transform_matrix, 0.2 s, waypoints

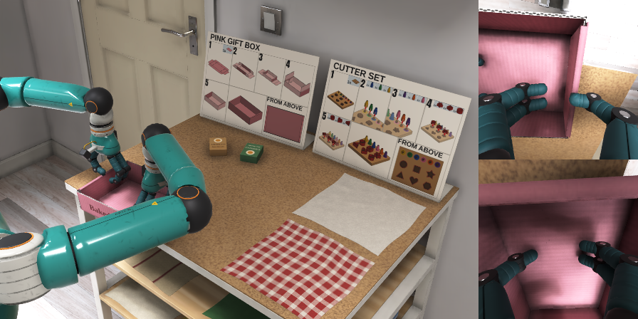R 547 -60 12, -2 9 -100, -99 -12 0, 60, tips 0 -39 137, 12 38 138, -12 38 139. L 522 100 63, 0 1 -100, -12 99 1, 29, tips 0 24 127, 12 -23 130, -12 -23 131. Base. Camera -197 -973 897, 65 55 -53, 64 -76 0
right matrix: 0.114 -0.993 -0.015 0.547 -0.989 -0.115 0.094 -0.060 -0.096 0.005 -0.995 0.012; gripper: 0.060; thumb: 0.000 -0.039 0.137; index: 0.012 0.038 0.138; middle: -0.012 0.038 0.139
left matrix: -0.993 -0.118 -0.002 0.522 -0.118 0.993 0.009 0.100 0.001 0.009 -1.000 0.063; gripper: 0.029; thumb: 0.000 0.024 0.127; index: 0.012 -0.023 0.130; middle: -0.012 -0.023 0.131
base: 0.000 0.000 0.000

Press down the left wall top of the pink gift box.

right matrix: 0.115 -0.993 -0.016 0.548 -0.988 -0.116 0.098 -0.061 -0.100 0.004 -0.995 0.000; thumb: 0.000 -0.039 0.138; index: 0.012 0.039 0.141
left matrix: -0.993 -0.116 -0.008 0.523 -0.116 0.993 0.005 0.099 0.007 0.005 -1.000 0.052; gripper: 0.030; thumb: 0.000 0.024 0.130
